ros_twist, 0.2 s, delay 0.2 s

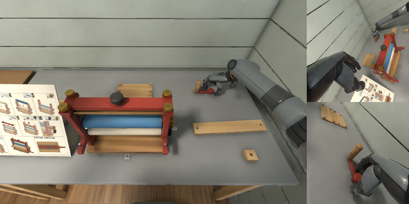R 696 -321 21, 0 -1 -100, 73 68 0, 46, tips 17 16 123, 26 78 125, 6 78 124, -13 40 67. L 375 350 448, 1 0 -100, -82 57 -1, 37, tips 17 -20 124, 26 -74 125, 6 -74 125, -13 -40 67. Base. Head 0 50. Camera 127 0 610, 64 0 -77, 0 -100 0

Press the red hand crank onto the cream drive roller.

right_twist: {linear: {x: 0.000, y: 0.000, z: 0.000}, angular: {x: 0.00, y: 0.00, z: 0.00}}
right_gripper: {position: 0.034}
right_thumb: {thumb_x: 0.000, thumb_y: 0.005, thumb_z: 0.000}
right_index: {index_x: -0.001, index_y: -0.011, index_z: 0.000}
right_middle: {middle_x: 0.000, middle_y: -0.012, middle_z: 0.000}
right_ring: {ring_x: 0.000, ring_y: 0.000, ring_z: 0.000}
left_twist: {linear: {x: 0.000, y: 0.000, z: 0.000}, angular: {x: 0.00, y: 0.00, z: 0.00}}
left_gripper: {position: 0.037}
left_thumb: {thumb_x: 0.000, thumb_y: 0.000, thumb_z: 0.000}
left_index: {index_x: 0.000, index_y: 0.000, index_z: 0.000}
left_middle: {middle_x: 0.000, middle_y: 0.000, middle_z: 0.000}
left_ring: {ring_x: 0.000, ring_y: 0.000, ring_z: 0.000}
cmd_vel: {linear: {x: 0.000, y: 0.000}, angular: {z: 0.00}}
head: {pan: 0.00, tilt: 0.00}
